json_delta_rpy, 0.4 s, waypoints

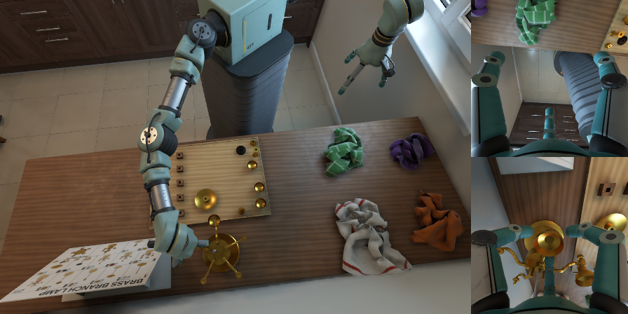R 482 -671 162, 3 -4 -100, -38 92 -5, 57, tips 0 -36 139, 32 18 139, -32 18 138. L 471 113 396, 0 0 -100, 0 -100 0, 142, tips 0 82 147, 71 -41 147, -71 -41 147. Base. Camera 623 -553 1010, -31 25 -92, 66 75 -2

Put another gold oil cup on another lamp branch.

{"right": {"position": {"x": -11.7, "y": 10.4, "z": 47.5}, "rotation": {"roll": 0.0, "pitch": 0.1, "yaw": 1.6}, "thumb": {"thumb_x": 0.0, "thumb_y": -0.1, "thumb_z": 0.0}, "index": {"index_x": -0.2, "index_y": 0.5, "index_z": 0.1}, "middle": {"middle_x": -0.1, "middle_y": -0.1, "middle_z": 0.1}}, "left": {"position": {"x": -0.1, "y": 0.1, "z": 0.1}, "rotation": {"roll": -0.1, "pitch": -0.1, "yaw": 0.0}}}
